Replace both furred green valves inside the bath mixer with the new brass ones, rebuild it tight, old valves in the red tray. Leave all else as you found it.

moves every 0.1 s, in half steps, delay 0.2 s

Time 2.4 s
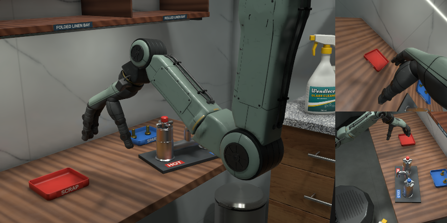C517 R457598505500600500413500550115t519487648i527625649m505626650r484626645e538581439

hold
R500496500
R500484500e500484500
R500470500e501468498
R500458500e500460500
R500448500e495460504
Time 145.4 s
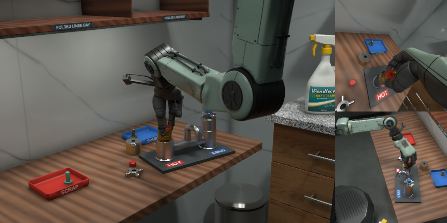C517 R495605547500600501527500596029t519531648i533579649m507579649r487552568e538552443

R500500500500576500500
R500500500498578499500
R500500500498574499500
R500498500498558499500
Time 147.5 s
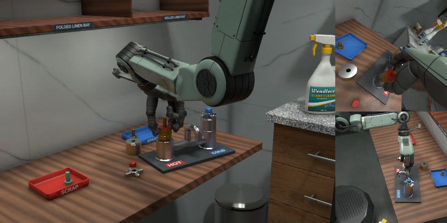C517 R495605547500600499573500569049t520522648i532589649m507591649r487551573e527549455

R501500498502432501500t500501500
R501500498501438503500
R500500500501442503500
R500500500502444501500
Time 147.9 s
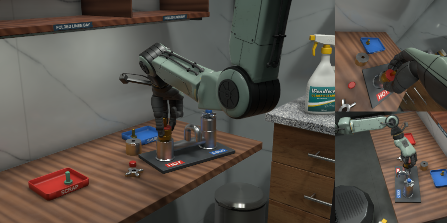C517 R495605547501600500524500597047t520523649i531589650m508589650r487548579e537552444

R500500500502446501500
R500500500500448500500
R502500501500450500500
R502500501499450502500
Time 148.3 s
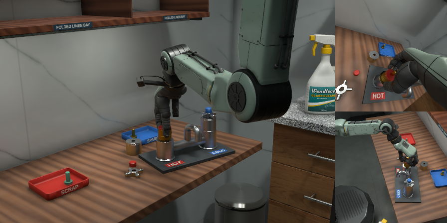C517 R495605547500600500481500598046t520523649i531589650m508588650r487548580e540552440

R500500500499448502500
R500500500500446500500
R502500501500444500500
R502500501500440500500
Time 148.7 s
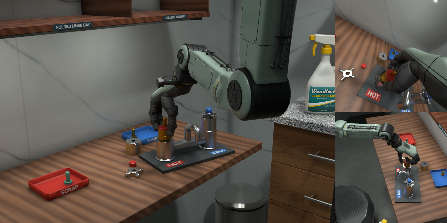C517 R495605547500600500444500583046t520523649i531589650m508588650r487548580e540552442

R500500500500436500500
R500500500500430500500
R500500500498426499500
R502500501498424499500
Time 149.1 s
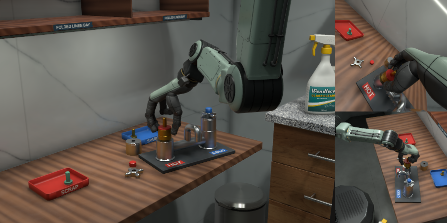C517 R495605547500600501413500549046t520523649i531589650m508588650r487548580e540551452

R502500501498424499500
R500500500498424499500
R500500500498422499500
R500500500498422499500
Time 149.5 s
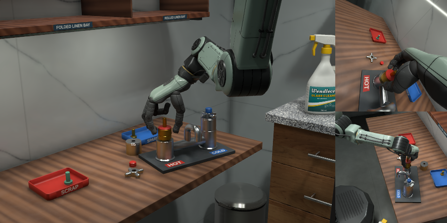C517 R495605547500600501400500494046t520523649i531589650m508588650r487548580e538546469

R500500500499422497500
R500500500499422497500
R500500500499428497500
R498498499499444497500
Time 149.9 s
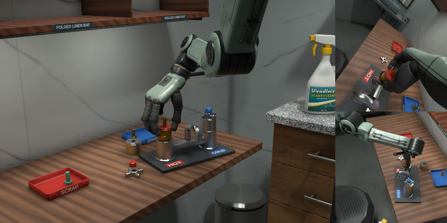C517 R495606547499600501421500439046t520523649i531589650m508588650r487548580e533538486

R499498497499464497500
R501500498498484499500
R501500498498496499500
hold
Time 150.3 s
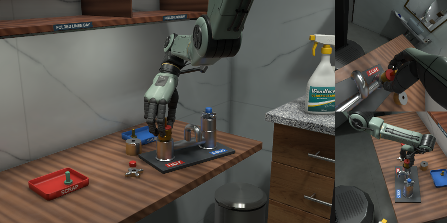C517 R495605547499600501454500411046t520523649i531589650m508588650r487548580e527531495

hold
Rt500503500i500496500m500496500
Rt500505500i500494500m500494500
Ri500494500m500494500
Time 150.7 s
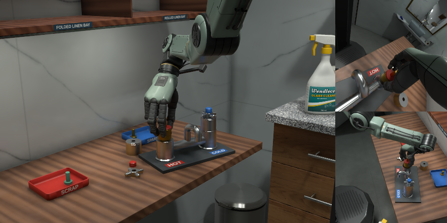C517 R495605547500600500456500410046t520523649i531589650m508588650r487548580e526530496

Rt500504500i500494500m500494500
R500500500500502500500t500499500i500494500m500494500
Ri500497500m500499499
Rt501520495i499491497m500490496r500500498
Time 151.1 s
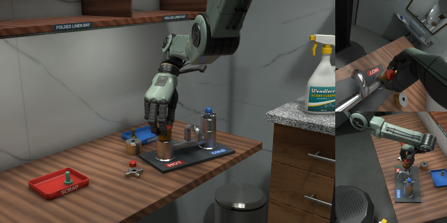C517 R495605547500600500455500411036t520527649i531582650m508582651r487548580e526530496

R501500503500504500500t504541486i498482494m499482492r500500496
R501500503500520500500t506554476i497475490m499474488
R500500500500540500500t505546481i497478492m499477490r500500496
R500500500500558500500t504539485i496480493m499479491r500500497
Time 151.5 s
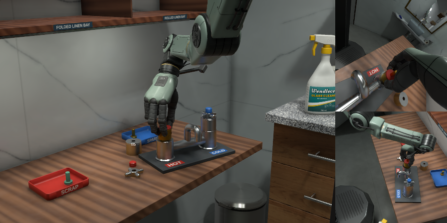C517 R495606547500600500452500412031t520530648i532579650m508581650r487548577e526530496

R500500500500572500500t506538486r500500497
R498500499502578501500t506541484i496479493m500478491r500501497
R498500499503578499500t507545481i496476492m500476490r500501497
R500500500500576500500t508550477i495474490m500474488r500501497
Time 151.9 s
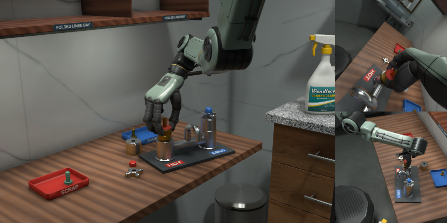C517 R495606547500600499417500444030t518531648i532579650m507580650r487548573e532537487

R500500500500576500500i495473490r500501497
R500500500502578501500
R500500500502576501500r500501498
R500500500500574500500
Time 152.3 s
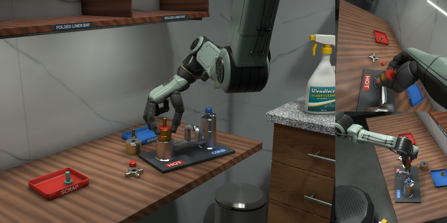C517 R495606547500600500400500501030t519531648i532579650m508580650r487550569e537546470

R500500500501572498500
R500500500501566498500
R500500500500562500500t508551476r500501500
R500500500502558501500
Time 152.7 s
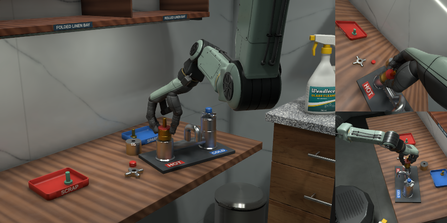C517 R495606547500600500416500554030t519531648i532579650m508580650r487551568e539551453

R500500500502554501500
R500500500500552500500
R500500500500552500500
R500500500500552500500
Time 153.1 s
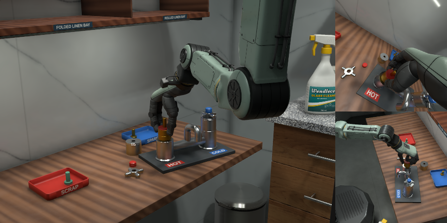C517 R495606547500600500447500585030t519531648i533579650m508580650r487552567e540552443

R500500500500552500500
R500500500500552500500t509551476i495473489
R500500500500554500500
R500500500498554499500
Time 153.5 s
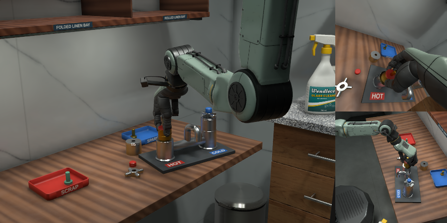C517 R495606547499600500484500599030t519531648i533579650m508580650r487552568e540552440

R500500500498556499500
R500500500500560500500
R500500500500564500500
R500500500498570499500
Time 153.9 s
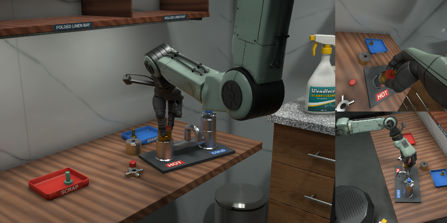C517 R495606547500600500527500596030t519531648i533579650m508580650r487552568e537552443

R500500500498576499500t510551476i493473489
R500500500500578500500
R500500500500574500500
R500500500498560499500
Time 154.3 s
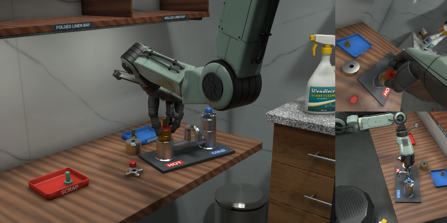C517 R495606547500600500574500568030t520531648i531579650m508580650r487552568e529550453

R500500500498544499500
R500500500500524500500
hold
hold
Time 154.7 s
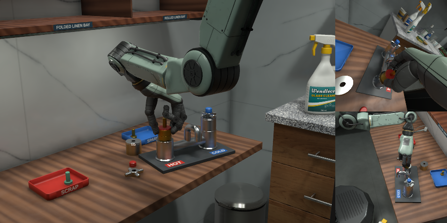C517 R495606547500600500595500532030t522530648i530580650m507579650r487552568e520545464

Rt504540485i498478493m500481492
R500500500500498500500t501514497i499492498m500493498
Rt499500500i499500500m500501500
R499500502498498499500t500499500i499501500
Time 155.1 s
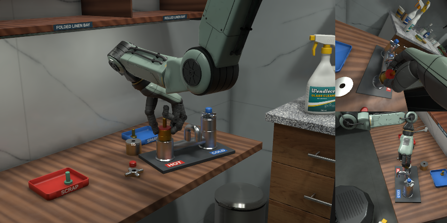C517 R495606547500600500595500531031t522530648i530580650m507579650r487552568e519545465

Rm500501500
R500500500500494500500t500500499i500501500
R500500500500478500500t500498500i500502500m500502500
R500500500500460500500t499495499i500507499m501506499r500499503
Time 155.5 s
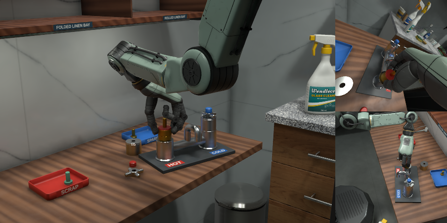C517 R495606547500600500594500533036t522527649i529582650m507582650r487552568e519545465

R501500498502442501500t498494500i501508500m501509499r500497507
R501500498502430501500t498497500i501505500m501506500r500497508
R501500498500424500500i501501500m500502500r500498507
R500500500500424500500t499501500i500498500m500499500r500500505
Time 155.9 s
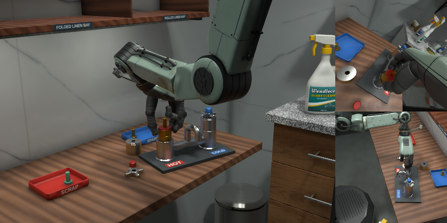C517 R495606547500600500577500564048t521522648i530590650m508589649r487549572e525548458

R500500500502428501500
R501500498502432501500i500499500r500500502
R501500498502438501500t500501500
R500500500501444503500r500500501
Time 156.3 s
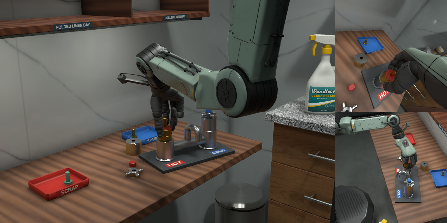C517 R495606547501600499531500595047t520523648i530588650m508589650r487549579e535551446

R500500500501446503500
R500500500502448501500
R502500501500450500500
R500500500500450500500
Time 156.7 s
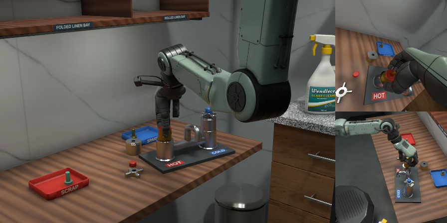C517 R495606547500600500487500599046t520523648i530588650m508589650r487548580e540552440

R500500500500448500500
R503500499499446502500
R502500501499446502500
R500500500500444500500
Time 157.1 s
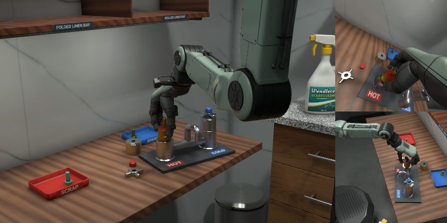C517 R495606547501600500449500586046t520523648i530588650m508589650r487548580e540552441

R500500500500440500500
R502500501500438500500
R502502501498432499500
R500502500498428499500
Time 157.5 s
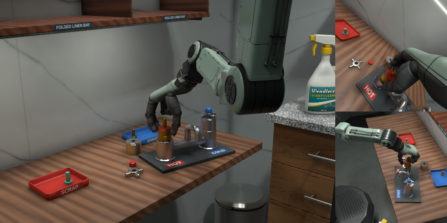C517 R495606547500600501417500556046t520523648i530588650m508589650r487548580e540551448

R499500502498424499500
R500500500498422499500
R502498501498424499500
R500500500498424499500
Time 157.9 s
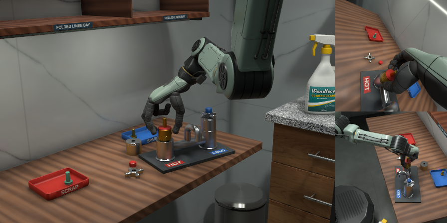C517 R495606547500600501400500503046t520523648i530588650m508589650r487548580e538548464

R500500500498422499500
R500500500498422499500
R500498500498422499500
R500498500499428497500
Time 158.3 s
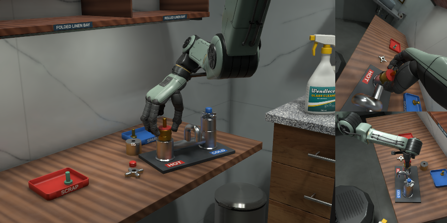C517 R495606547499600501416500446046t520523648i530588650m508589650r487548580e534540482

R498500499499442497500
R499500497499460497500
R501498498499482497500
hold
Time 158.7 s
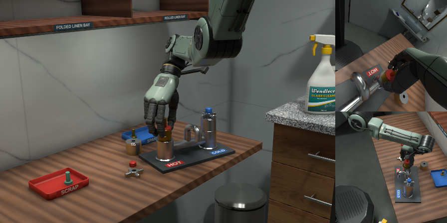C517 R495606547499600500452500413046t520523648i530588650m508589650r487548580e527531494

R500500500500500500500
hold
R499500502
hold
Rt500502500i500498500m500498500
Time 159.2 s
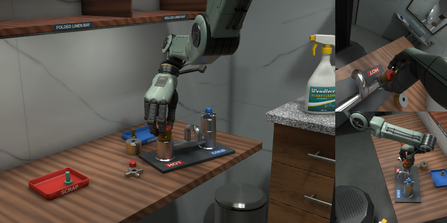C517 R495606547500600500456500410046t520523648i530588650m508589650r487548580e526530496

Rt500504500i500495500m500496500
Rm500496500
Rt500504500i500495500m500496500
R500500500500502500500i500495500m500496500
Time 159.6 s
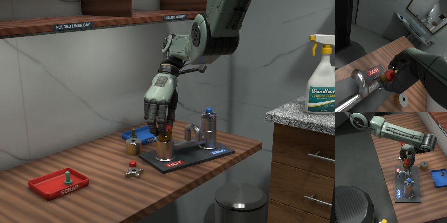C517 R495606547500600500456500410043t520525648i530586650m508587650r487548580e526530496

Rt500503500i500495500m500496500
Rt499498500i500500499m500496500
Ri500501500m500499500
R500500500500508500500t501514497i499492498m500495498r500500499
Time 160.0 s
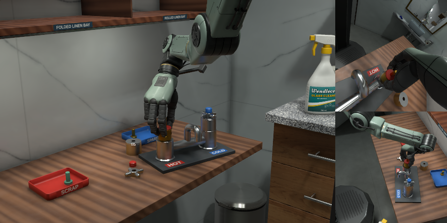C517 R495606547500600500455500411035t520527649i531581650m508582650r487548580e526530496

R500500500500524500500t503533490i498482495m500486494r500500496
R502500501500544500500t503533490i498482495m500485494
R501500498500562500500t504535488i497481494m499484493r500500496
R501500498500572500500t505537487i497480494m499483493r500500497
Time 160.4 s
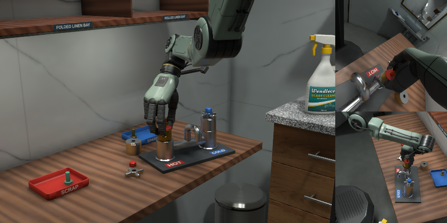C517 R495606547500600500444500417031t519530648i531580650m508580649r487549577e527531495

R501500498502576501500t506542484i497477493m499480492r500500497
R500500500502578501500t507546480i497474491m500478490r500500497
R501500498500578500500t507549477i496473490m499477489r500501497
R501500498500578500500r500501497
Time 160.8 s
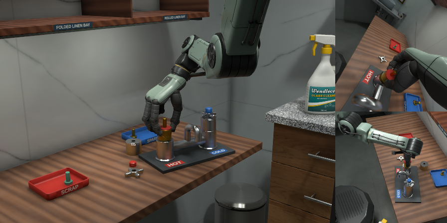C517 R495606547500600500409500459030t519530648i532580650m507580649r487549573e534540482

R501500498502578501500r500501497
R500500500503578499500r500501497
R498500499503574499500
R500500500503570499500
